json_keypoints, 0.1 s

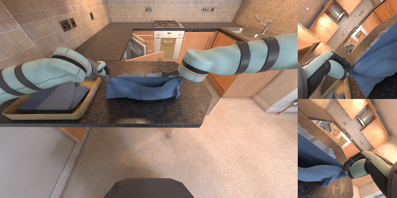R 537 -143 1093, 29 -7 -96, 93 -21 29, 0, tips 16 39 102, 19 47 106, 6 43 104. L 538 194 1094, 32 0 -95, -95 1 -32, 0, tips 11 -40 101, 19 -47 105, 3 -46 104. Base. Head 0 39. Camera 148 1 1362, 69 0 -73, 0 -100 0
{"right": {"points": [503.0, -134.5, 1207.7, 528.1, -140.4, 1090.1, 546.7, -144.7, 1096.0], "thumb": [15.6, 39.0, 102.3], "index": [18.8, 46.9, 105.7], "middle": [6.4, 43.3, 103.9]}, "left": {"points": [499.8, 194.4, 1208.2, 528.3, 194.3, 1091.3, 547.3, 194.2, 1097.6], "thumb": [11.5, -40.2, 101.2], "index": [18.8, -46.5, 105.3], "middle": [3.4, -45.6, 103.6]}, "base": [0.0, 0.0, 0.000], "head": [0.002, 0.680]}

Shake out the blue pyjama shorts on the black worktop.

{"right": {"points": [497.5, -134.6, 1176.7, 518.1, -139.8, 1058.1, 536.9, -144.5, 1063.3], "thumb": [17.9, 67.7, 83.3], "index": [15.3, 21.6, 91.5], "middle": [4.3, 34.6, 98.6]}, "left": {"points": [493.2, 194.6, 1176.2, 518.4, 194.6, 1058.4, 537.6, 194.5, 1064.2], "thumb": [17.4, -66.4, 83.9], "index": [15.6, -22.7, 91.9], "middle": [3.6, -37.0, 99.3]}, "base": [0.1, 0.0, 0.000]}
